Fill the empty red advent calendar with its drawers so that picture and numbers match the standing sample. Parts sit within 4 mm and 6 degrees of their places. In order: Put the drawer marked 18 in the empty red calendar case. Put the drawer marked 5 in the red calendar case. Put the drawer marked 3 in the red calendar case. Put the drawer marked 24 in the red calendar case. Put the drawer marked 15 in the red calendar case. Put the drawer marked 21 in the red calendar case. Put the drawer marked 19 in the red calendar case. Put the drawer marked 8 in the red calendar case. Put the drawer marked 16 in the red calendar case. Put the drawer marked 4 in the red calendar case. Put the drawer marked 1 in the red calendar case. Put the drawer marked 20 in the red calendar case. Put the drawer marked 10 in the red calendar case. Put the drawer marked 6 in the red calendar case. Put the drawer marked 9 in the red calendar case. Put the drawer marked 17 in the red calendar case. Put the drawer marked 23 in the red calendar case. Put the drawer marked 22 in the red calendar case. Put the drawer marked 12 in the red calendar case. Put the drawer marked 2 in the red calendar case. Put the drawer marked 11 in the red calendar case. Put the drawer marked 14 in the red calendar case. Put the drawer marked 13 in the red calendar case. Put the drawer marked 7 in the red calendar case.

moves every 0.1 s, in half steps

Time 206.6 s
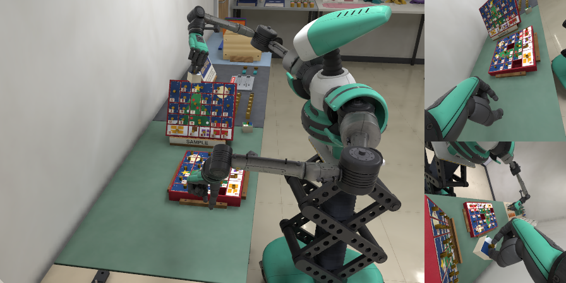C527 R481619644470594487546503411002t515533624i516557625m506544568r490541560l478540555e552600697 L494666490499600500545500411010t515471625i515435626m506456574r490460566l479460559e585623461

R514544358504472492500e444492447
R518546359506470494500e445490439
R522548361504468498500e447492436
R526550363504468500500e447498430
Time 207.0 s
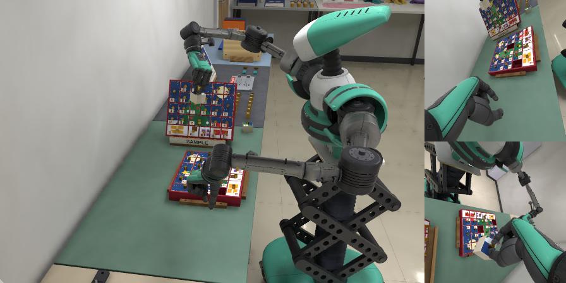C527 R485630610478596486567504426002t515533624i516557625m506544568r490541560l478540555e540598684 L494666490499600500545500411010t515471625i515435626m506456574r490460566l479460559e585623461

R528550367504466500500e448500420
R528552369502466502500e452506416
R530554369500466504500e456512412
R534558371500466504500e460520404
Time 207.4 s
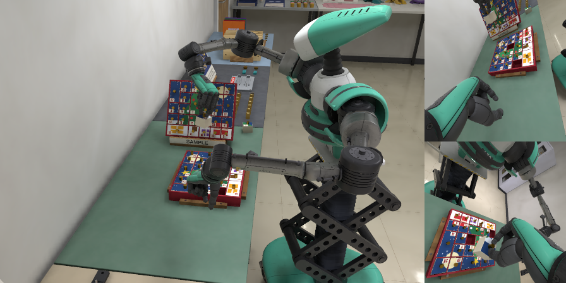C527 R491640585481597483581506442002t515533624i516557625m506544568r490541560l478540555e529599665 L494666490499600500545500411010t515471625i515435626m506456574r490460566l479460559e585622461

R534560373500464506500e467518394
R534564377500464506500e475526391
R535572381498466506500e483534391
R535578387498468506500e493540394
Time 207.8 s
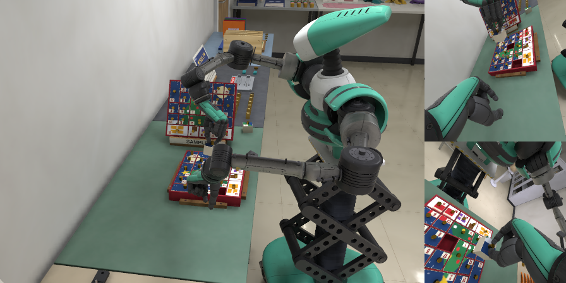C527 R499653557483596479594509466002t515533624i516557625m506544568r490541560l478540555e523604641 L494666490499600500545500411010t515471625i515435626m506456574r490460566l479460559e585622461

R528580407498472506500e500542406
R521578431498480504500e503544426
R512564458498488504500e504540456
R505546482498494502500e501538482
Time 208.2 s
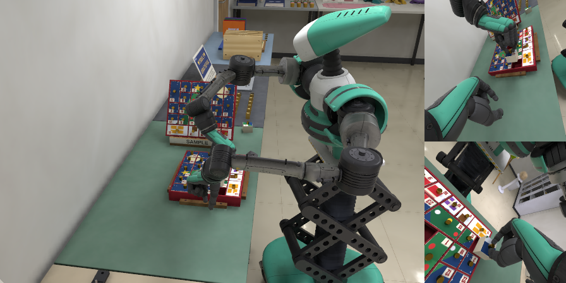C527 R505672538484595475598512485002t515533624i516557625m506544568r490541560l478540555e524614624 L494666490499600500545500411010t515471625i515435626m506456574r490460566l479460559e585623461

R502524496e498526496
hold
hold
R500498500
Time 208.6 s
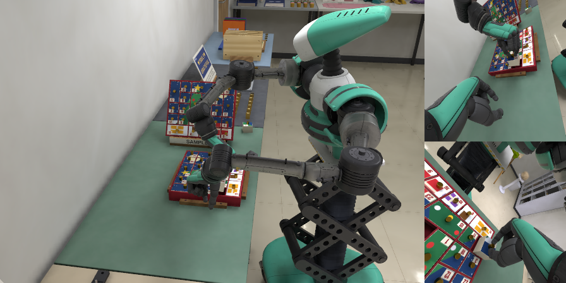C527 R505675537484595474598512485002t515533624i516557625m506544568r490541560l478540555e524617624 L494666490499600500545500411010t515471625i515435626m506456574r490460566l479460559e585623461

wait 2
R500500500
R500506500498500500500
R500510500498502498500
R502508500e498518500
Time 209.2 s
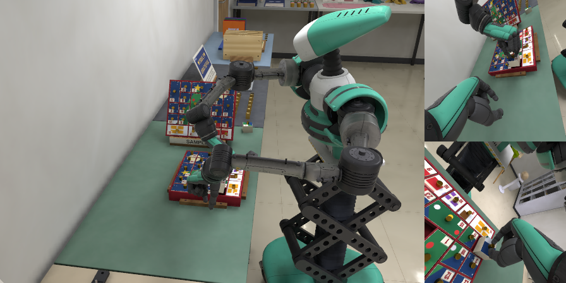C527 R505676537485595473598511485002t515533624i516557625m506544568r490541560l478540555e523618624 L494666490499600500545500411010t515471625i515435626m506456574r490460566l479460559e585623461

R506506502e498518506
R508506506e497512512
R506506504
R502508502
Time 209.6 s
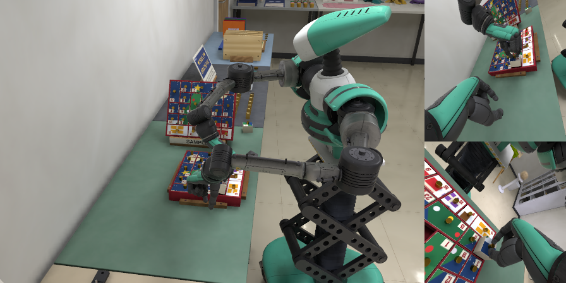C527 R506678538485595473598511484002t515533624i516557625m506544568r490541560l478540555e523621626 L494666490499600500545500411010t515471625i515435626m506456574r490460566l479460559e585623461

R500510500
R498510498500500498500
R496510498502500494500
R496510498504500492500
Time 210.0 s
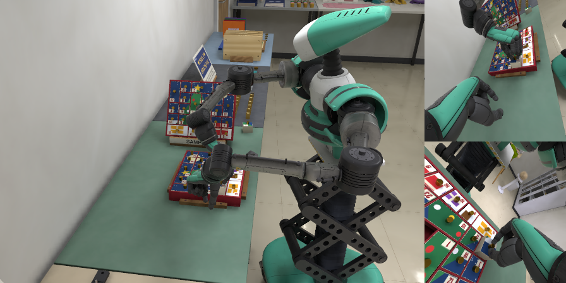C527 R506680538487596474598509484002t515533624i516557625m506544568r490541560l478540555e523623624 L494666490499600500545500411010t515471625i515435626m506456574r490460566l479460559e585623461

R496510496506500494500
R496510496506500494500e509518476
R496510498504500494500
R496510498504500494500
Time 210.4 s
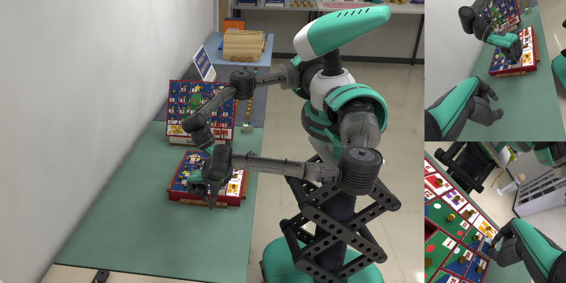C527 R505683537492597478599505485002t515533624i516557625m506544568r490541560l478540555e525626619 L494666490499600500545500411010t515471625i515435626m506456574r490460566l479460559e585623461

R496510498504500494500
R498512498506500492500
R496512498506500492500
R496510498504500494500
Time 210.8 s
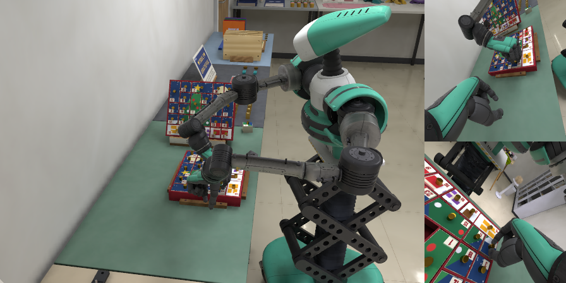C527 R505685537497598481599501485002t515533624i516557625m506544568r490541560l478540555e528628612 L494666490499600500545500411010t515471625i515435626m506456574r490460566l479460559e585623461

R498508498504500496500
hold
Rt501503500
hold
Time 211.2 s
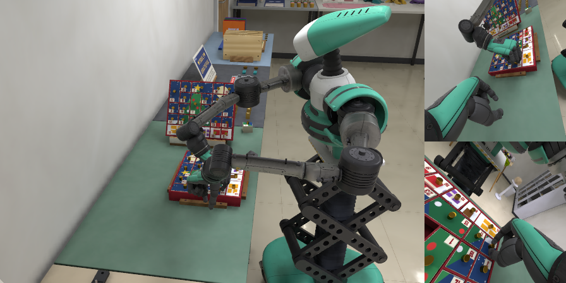C527 R504686536499599483599498485002t515533624i516557625m506544568r490541560l478540555e529629609 L494666490499600500545500411010t515471625i515435626m506456574r490460566l479460559e585623461

hold
Rt500502500
Rt500500499i500499500
Rt500499500i500501500
Rt500498500i500502500
Rt500498500i500503500
Rt500498500
Rt500498500
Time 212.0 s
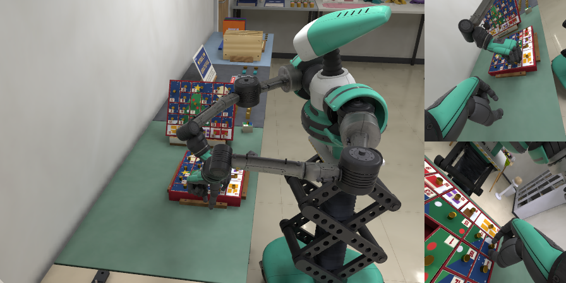C527 R504686536499599483599499485006t515531624i516559625m506544568r490541560l478540555e529629609 L494666490499600500545500411010t515471625i515435626m506456574r490460566l479460559e585623461

Ri499502500m500500501r500500501l500500501
R500494500
R500478500
R500456504500502500500i500502500m500500502r500500502l500500501 L502498506
R499432516500508500500m500500502l501499503 L507500520500502502500
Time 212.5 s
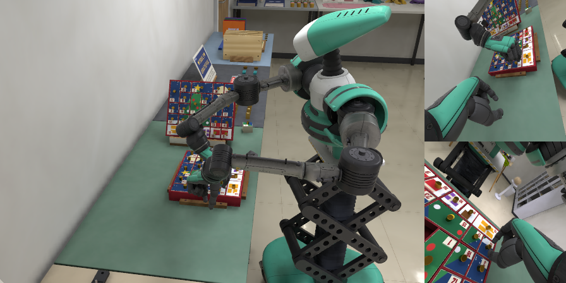C527 R504682537499599484599499484008t515530624i515562625m506544569r490541561l478540556e528627610 L494666490499600500545500411010t515471625i515435626m506456574r490460566l479460559e585623461

R500414534502518498500i500502500m500500502r500500502 L516502543498508504500
R499404558502532498500m500500502r500500502l501499502e465452607 L529504573496512506500
R499402576504544498500m500500502r500500502l500500501e474446629 L538504600496516508500
R498398588504550496500m500500502l500500501e488446634 L545504616498520510500
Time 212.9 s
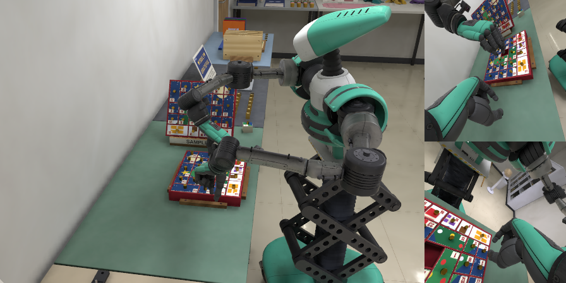C527 R503665545496599486594499467009t515530624i516563625m506544572r490541564l479539559e522617632 L498667501496600498539500408010t515471625i515435626m506456574r490460566l479460559e588623460

R498396592504552496500r500499501e502450628 L547506622498522510500
R498398594506554496500m500500501r500499501e517450621 L549508622498520510500
R498398596506554494500m500499501e529450613 L547506622498520510500
R498402600504552494500e537456606 L547508622500522510500
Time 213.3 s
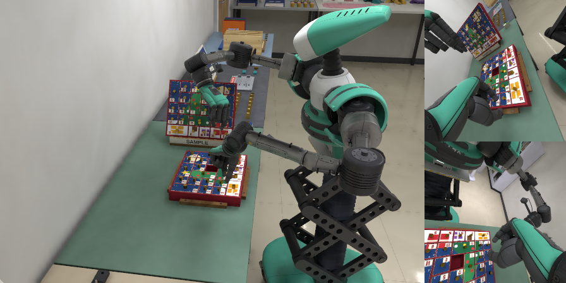C527 R503640568493599492571500429009t515530624i516564625m507544574r490540566l479539559e525605659 L509668531486599496523499403010t515471625i515435626m506456574r490460566l479460559e586623461

R497416608504552494500e547466606 L549508622500522510500
R495430618504554494500e557478607 L547506622499520512500
R494450626504554494500e565490603 L547506622499520512500e437500527
R494470634504552494500e574502601 L549508622500520510500e426502535
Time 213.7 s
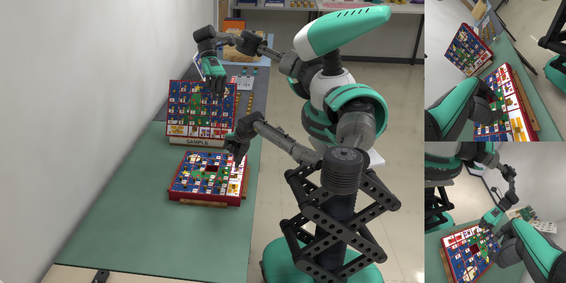C527 R502625594494600497537500407009t515530624i516564625m507543574r490540566l479539559e537600682 L519670558478597498507499400010t515471625i515435626m506456574r490460566l479460559e575624465

R494484638502552494500e580514594 L547508622502522510500e418504548
R494494638502554492500e582526586 L547508622502522510500
R494496636502552492500e581528572 L547506622501520512500
R494494628502548494500e574524555 L543506622501520512500
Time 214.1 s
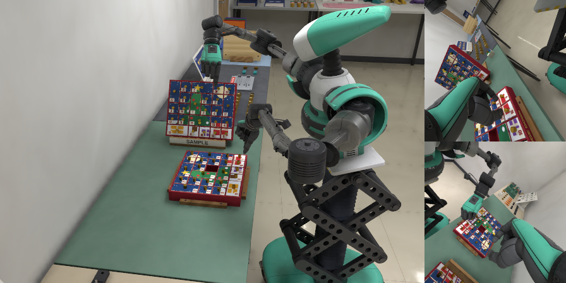C527 R500623620498600500502500400009t515530624i516564625m507543574r490540566l479539559e555605701 L527672582471596501493499400010t515471625i515435626m506456574r490460566l479460559e556625478

R495492606502540496500e562520541 L537506622504522510500
R499490572500528496500 L531506623504522510500
R498490540500516498500 L522504625503520512500
R497494516 L514502627503520512500
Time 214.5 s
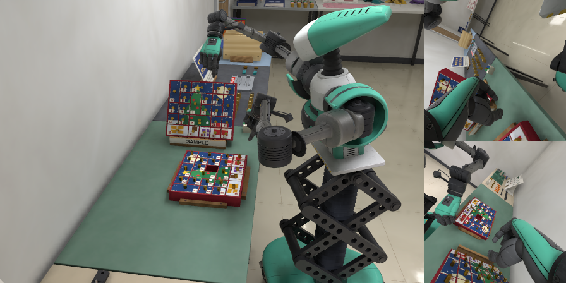C527 R500621641501600500475500403009t515530624i516564625m507543574r490540566l479539559e565608707 L535673613463593509475499403010t515471625i515435626m506456574r490460566l479460559e539627502

R500496504502502500500 L508502628506520510500
L504500628506522510500
R500500498 L500500628506522510500e487500618
R500500498 L500502628506520510500e497498616
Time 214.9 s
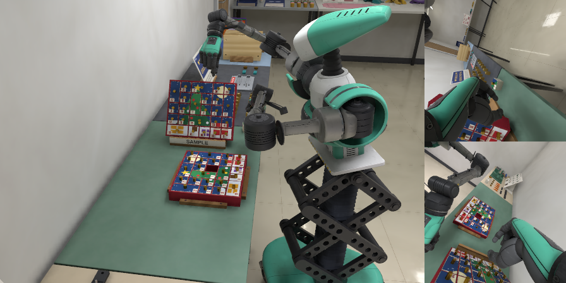C527 R500620641501600500474501403009t515530624i516564625m507543574r490540566l479539559e565608707 L537673641459590517460499408010t515471625i515435626m506456574r490460566l479460559e533628528

L498506624506520510500
L499510616508520510500
L498510600508516508500
L497510568506510506500
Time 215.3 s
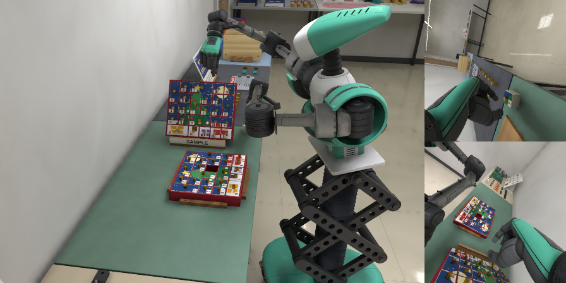C527 R500620641501600500474501403009t515530624i516564625m507543574r490540566l479539559e565608707 L538675667456586526448499415010t515471625i515435626m506456574r490460566l479460559e536630551

L494506538504506504500
L493504514e505514512
hold
hold
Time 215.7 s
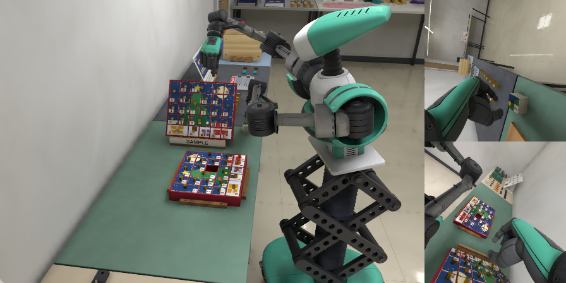C527 R500620641501600500474501403009t515530624i516564625m507543574r490540566l479539559e564608707 L537676672455585529446500416010t515471625i515435626m506456574r490460566l479460559e537632555

hold
hold
L502510500
L502520500e504526500
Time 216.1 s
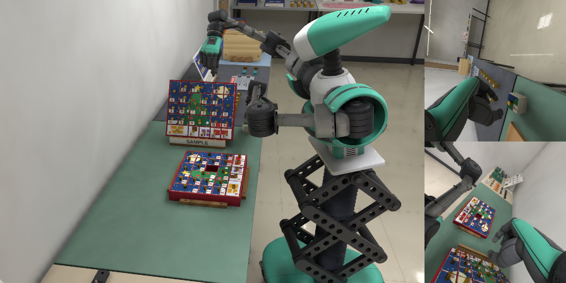C527 R500620641501600500474501403009t515530624i516564625m507543574r490540566l479539559e564608707 L537677672455585529446500416010t515471625i515435626m506456574r490460566l479460559e537632555

L502530500e508542500
L500536498e508538498
L500536498e508528498
L500528500e508524500
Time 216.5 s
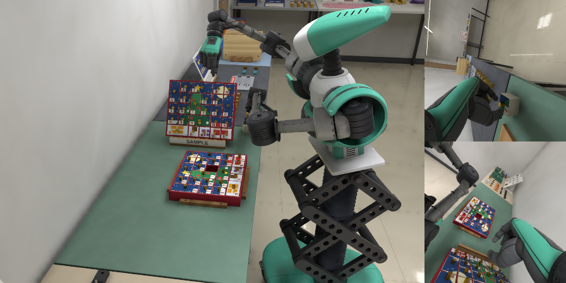C527 R499620641501600500474501403009t515530624i516564625m507543574r490540566l479539559e564608707 L537684672455585529446500416010t515471625i515435626m506456574r490460566l479460559e539640555

L500516500e506516500
hold
hold
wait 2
Lt500495500i500506500
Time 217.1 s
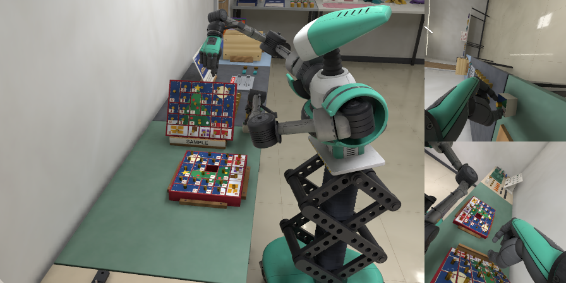C527 R500620641501600500474501403009t515530624i516564625m507543574r490540566l479539559e565608707 L537686672455585529446500416010t515471625i515435626m506456574r490460566l479460559e540642555

hold
Lt500495500i501506500
Lt500495500i501507500
Lt500500499i501507500
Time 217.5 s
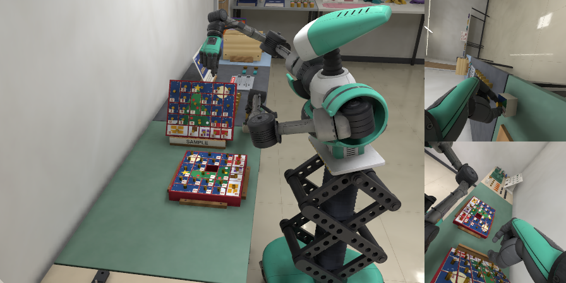C527 R500620641501600500474501403009t515530624i516564625m507543574r490540566l479539559e565608707 L537686672455585529446500416002t515466625i516442627m506456574r490460566l479460559e540642555

Li501508499
Lt501493498i501506497r500500499
Lt501490498i501505498m500501497r500500497l500500498
L500494500t501491498m500500497
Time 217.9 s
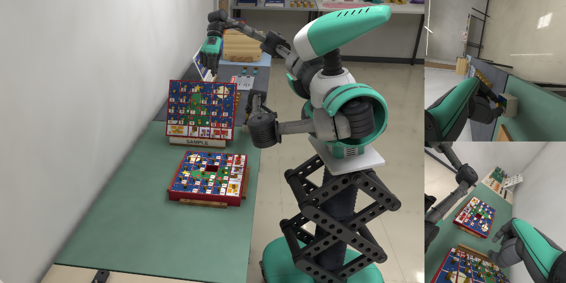C527 R500620641501600500474501403009t515530624i516564625m507543574r490540566l479539559e565608707 L537686672455585529446500416001t515466624i516443626m506456572r490460564l479460558e540642555

L500480500m500500497r500500497l500500497
L500460500t500494499m500500497
L500442500
L502436492500498500500r500499499l500499499
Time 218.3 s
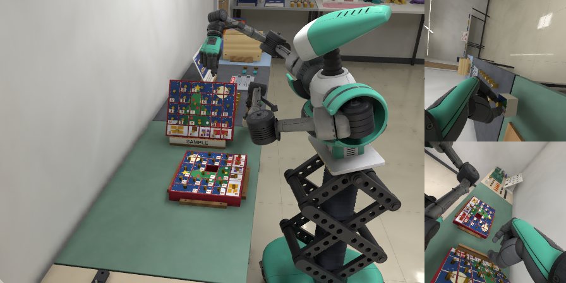C527 R500620641501600500474501403009t515530624i516564625m507543574r490540566l479539559e565608707 L537677671455585529446500416001t515466625i516443626m506456569r490460562l479460556e539639555

L507438476498492498500e485466483
L508452448498480498500e476450459
L510472414496468496500e475458433
L503488388496458496500e482480415
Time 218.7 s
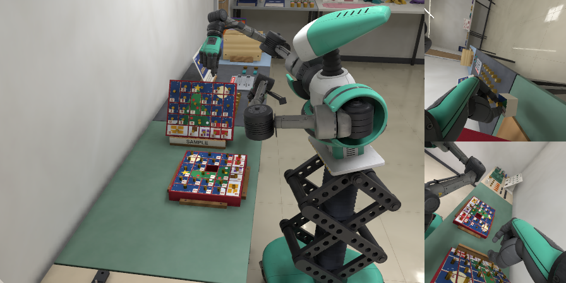C527 R499620641501600500474501403009t515530624i516564625m507543574r490540566l479539559e564608707 L539668660453586521458500409001t515465625i516443626m506456569r490459561l478459555e535630546

L492496374496452494500e488498405
L472500369496448494500e494502402
L452502372496448494500e502502402
L435500379496448492500
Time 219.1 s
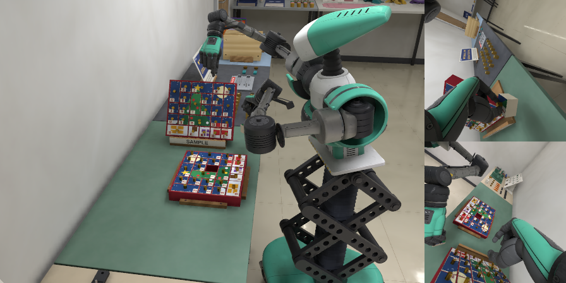C527 R500620641501600500474501403009t515530624i516564625m507543574r490540566l479539559e564608707 L533668632452588503493500400001t515465625i516443626m506456569r490459561l478459555e533630525

L427500383496448492500e516514413
L423500384498448494500
L419502384498448494500m500500499r499499499
L419502384498448494500
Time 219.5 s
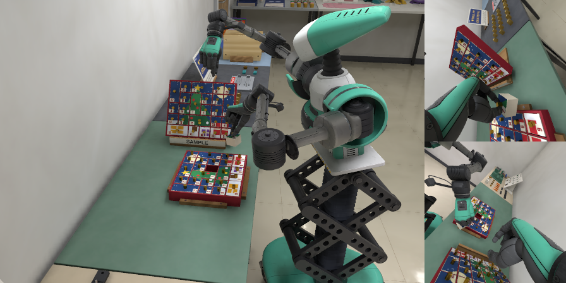C527 R500620641501600500474501403009t515530624i516564625m507543574r490540566l479539559e564608707 L515668603461591484536499407001t515465625i516443626m506456568r490459561l478459555e538633506

L419500384498448494500
L423502388500450494500
L429504395502452494500
L442512415500462496500e524498461
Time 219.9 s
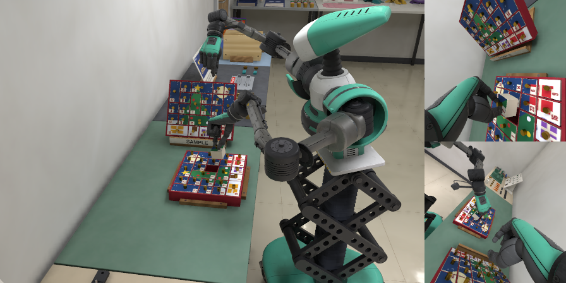C527 R500620641501600500474501403009t515530624i516564625m507543574r490540566l479539559e564608707 L499669579473593473567498425001t515465625i516443626m506456568r490458560l478459555e545633492

L461522442500474498500e517500477
L477526469500486498500
L492522490
L500514498
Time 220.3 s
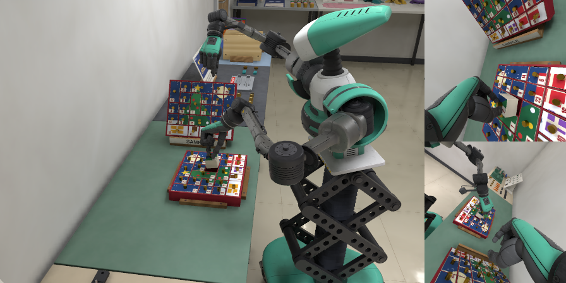C527 R500620641501600500474501403009t515530624i516564625m507543574r490540566l479539559e565608707 L495673573477593472573497431001t515465625i516443626m506456568r490458560l478459555e548634489

hold
hold
hold
L500500502
hold
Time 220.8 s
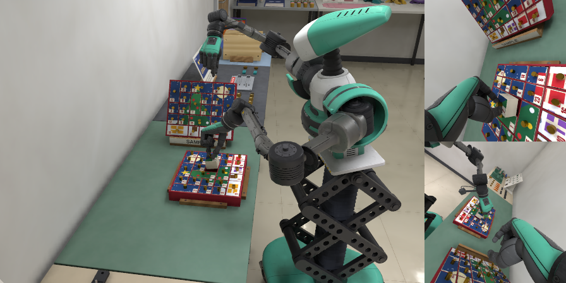C527 R500620641501600500474501403009t515530624i516564625m507543574r490540566l479539559e564608707 L495674574477593471573497431001t515465625i516443626m506456568r490458560l478459555e548634489

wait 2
L500502498
L500506498502500500500
L500508498504498498500
L498508496
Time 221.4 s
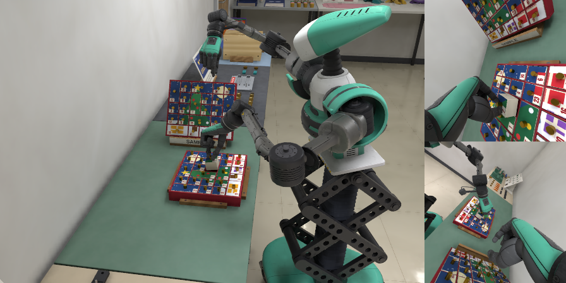C527 R500620641501600500474501403009t515530624i516564625m507543574r490540566l479539559e564608707 L495675573477593472573497431001t515465625i516443626m506456568r490458560l478459555e548635488

L494506494502500500500
L494504494
L496506498
L500510500
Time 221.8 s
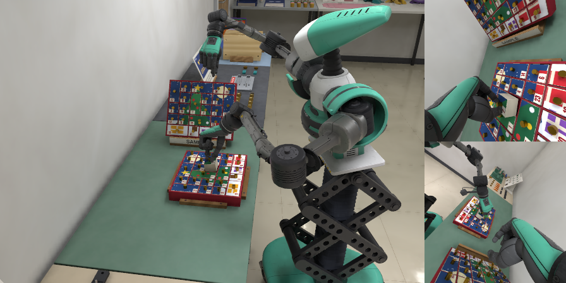C527 R500620641501600500474501403009t515530624i516564625m507543574r490540566l479539559e564608707 L494676572478594473573498432001t515465625i516443626m506456568r490458560l478459555e549636487

L502510502
L504510502498500502500
L504510502496500506500
L506510502496500508500
